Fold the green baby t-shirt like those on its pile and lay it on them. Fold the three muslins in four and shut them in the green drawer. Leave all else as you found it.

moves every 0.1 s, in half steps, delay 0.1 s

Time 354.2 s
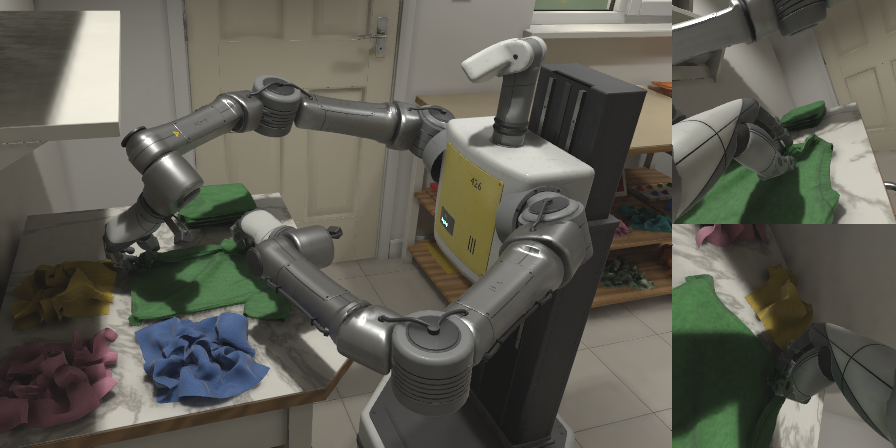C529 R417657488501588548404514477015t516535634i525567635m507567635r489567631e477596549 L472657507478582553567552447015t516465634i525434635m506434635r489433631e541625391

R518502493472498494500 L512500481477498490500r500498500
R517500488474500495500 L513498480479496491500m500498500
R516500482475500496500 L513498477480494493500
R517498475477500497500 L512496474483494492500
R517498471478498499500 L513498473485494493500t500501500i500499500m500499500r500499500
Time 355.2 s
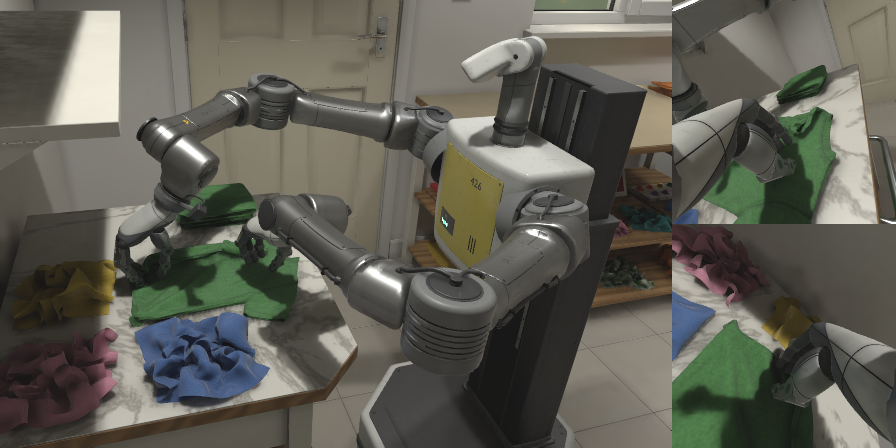C529 R425656479504600508405506470027t515529634i525572636m507573635r489573631e473598568 L478656492487597522581523446024t515469634i525429635m506429635r489429632e544604390

R523444510489498504500t500499500i499500500m500499500r499500500 L512452491489482494500t500501500i500499500m500499500r500499500
R518454506492498504500t499496500i500503500m500503500r500503500 L508460493491486496500t500502500i500498500m500498500r500498500
R511470506495500504500 L505472496492490497500
R506484502 L501484498
Ri500501500r500501500 L502494501t500501500
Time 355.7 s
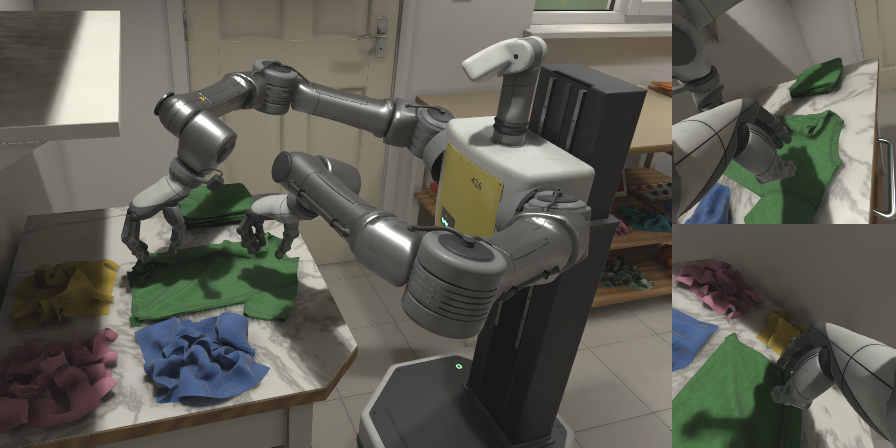C529 R429646480500600500405500469033t514526634i525575636m507575635r489576631e474593573 L480647489489599513588516455029t515471634i525427635m506427635r489426632e544596392

L502498501
hold
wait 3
L500500497
hold
hold
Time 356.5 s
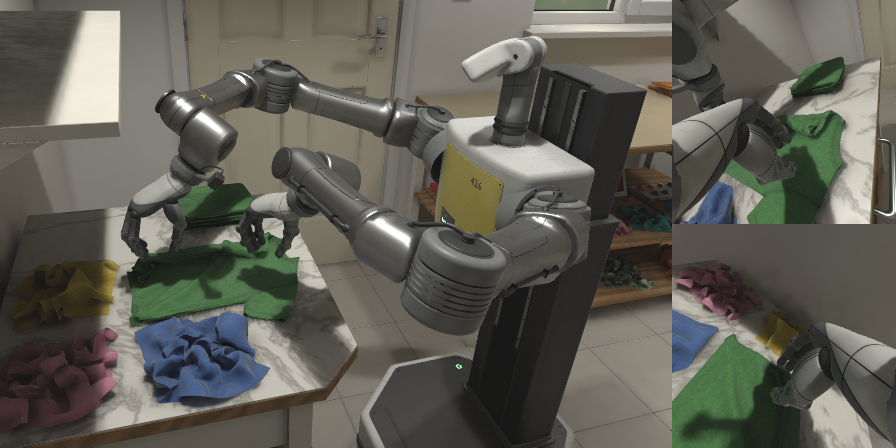C529 R429645480500600500405500469035t514525634i525576636m507576635r489577631e474593574 L479647489489599512588515456030t515472634i525427635m506426635r489426632e544596393

hold
R500498490497498500500 L506496489t500501500i500499500r500499500
R498498476499496502500 L509494474498500499500t500502500i500498500m500498500r500498500
R495498454498490503500 L519494449497502498500i500498500
R493498434498486506500 L525494428494504498500
R491498423497484508500 L527494415494504498500t500503500i500497500m500497500r500497500
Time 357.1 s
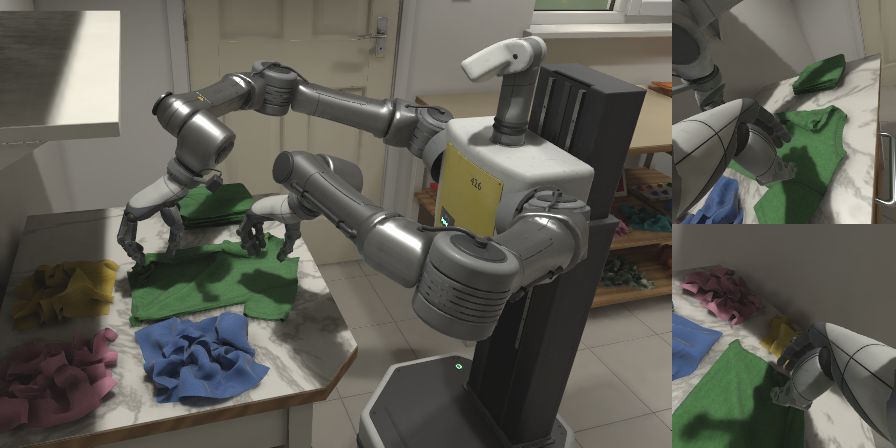C529 R428645475499600499406499466035t514525634i525576636m507576635r489577631e474594570 L481646484490599511588514455033t515474634i525425635m506425635r489424632e548596389

R492498421497482508500i500501500m500501500r500501500 L526494417492506497500t500502500i500499500m500499500r500498500
R495498431496480509500 L524498425492506497500t499504500i500496500m500497500r500496500
R498502443495480506500 L522502439492506497500
R501516453496480505500 L519516449494504498500m500498500
R500530460498482503500 L516528459498504499500
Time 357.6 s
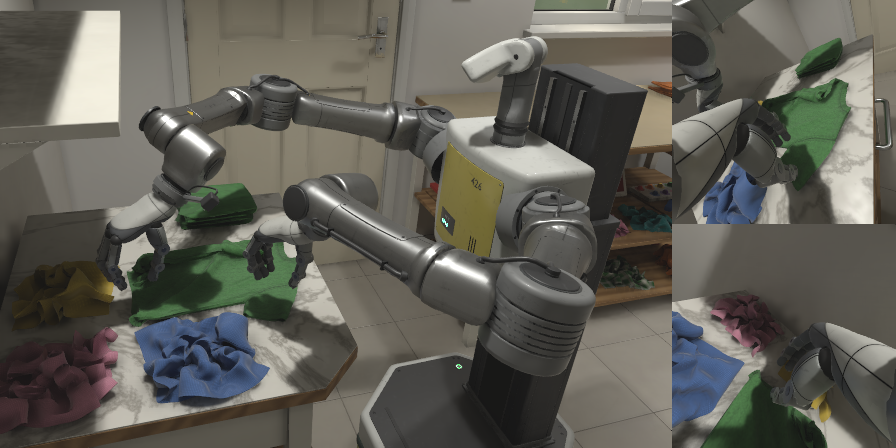C529 R426646455494600496414493449036t514525634i525577636m507577635r489577631e475599554 L488646462492600505586509449041t514478634i525421635m507421635r489420632e568598378

R501538473499486502500 L509538474500504500500
R501540488497490500500 L504540488500504500500e508518493
R502536501 L503536500
R501530506 L502528504
R503520502 L502520504
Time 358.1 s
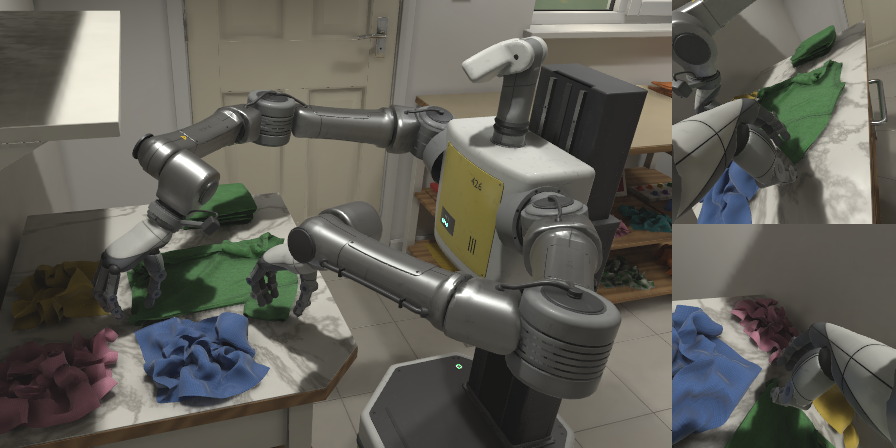C529 R426655450493600494419491442036t514525634i525577636m507577635r489578631e475604552 L489655456493600505584509447042t514478634i525420635m507421635r489420632e571601376

R503512500 L502514501
hold
hold
hold
R502498504 L500498503
hold
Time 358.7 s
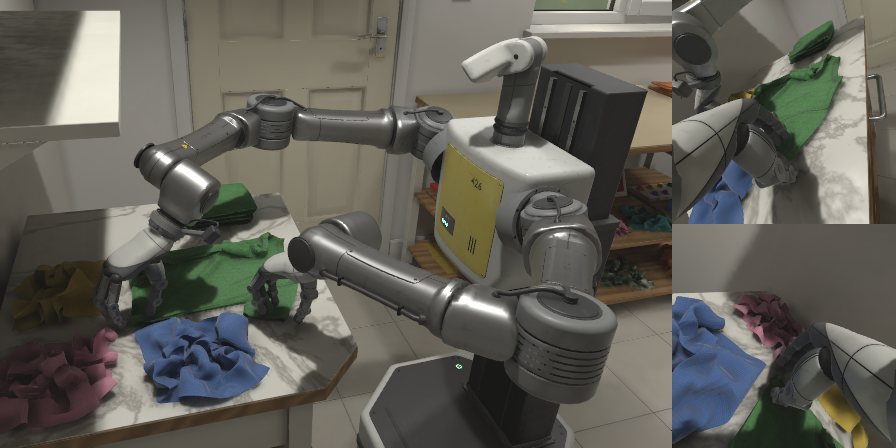C529 R426658450493600494419491442036t514525634i525577636m507577635r489578631e474606552 L490658456493600505584509447042t514478634i525420635m507421635r489420632e571603375

L500498503
L500498503
hold
L500498503
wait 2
R500500503 L502500501
R500502503
R502504501 L500502503
R502504501
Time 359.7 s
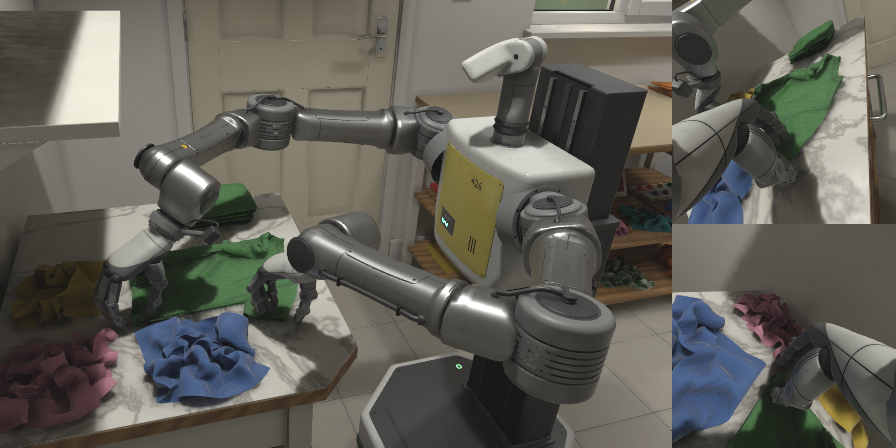C529 R426659450493600494419491442036t514525634i525577636m507577635r489578631e474606552 L489658456493600505584509447042t514478634i525420635m507421635r489420632e570603375

R502504501
R500504503 L502500501
R500504503 L502502501
R500506503t501503500i500498500m500498500r500498500 Lt500497500i500501500m500502500r500502500
Ri500499500m500499500r500495500 L500500503t500499500m500501500r500504500
